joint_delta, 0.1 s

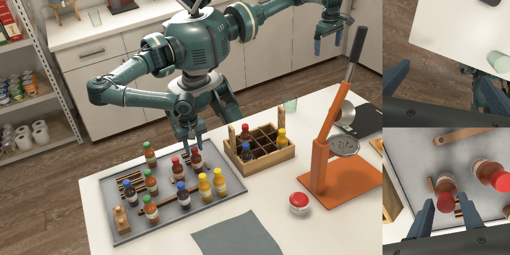R joints 103 65 -112 118 -89 79 61, 394 -280 871, 0 0 -100, -16 -99 0, 39. L joints 5 96 10 111 101 -101 23, 345 443 999, 0 0 -100, 0 -100 0, 110. Torso joints 334. Base. Camera 1293 -668 1720, -73 32 -61, 50 85 -15

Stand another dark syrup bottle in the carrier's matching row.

R500502500502499500500461 B500500500
